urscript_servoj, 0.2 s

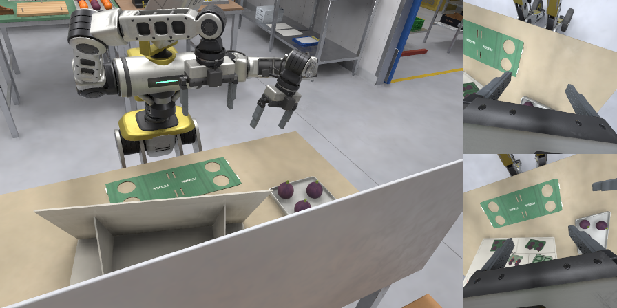R joints 137 1 -106 66 -42 98 -118, 402 35 277, 0 0 -100, 0 100 0, 110. L joints 91 74 -64 118 -63 102 -122, 337 264 144, -4 -29 -96, -13 95 -28, 110. Torso joints 324. Base. Camera 1113 -237 712, -71 35 -61, 39 92 7
servoj([2.3939, 0.0193, -1.8458, 1.1600, -0.7276, 1.7074, -2.0602]) # right
rq_move(0) # right
servoj([1.5834, 1.2891, -1.1224, 2.0591, -1.1080, 1.7729, -2.1278]) # left
rq_move(0) # left
set_torso([0.324])
set_base([0.000, 0.000, 0.0000])

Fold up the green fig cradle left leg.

servoj([2.3944, 0.0187, -1.8455, 1.1582, -0.7265, 1.7085, -2.0610]) # right
servoj([1.7126, 1.2039, -1.2641, 2.0701, -1.1483, 1.7664, -2.0916]) # left
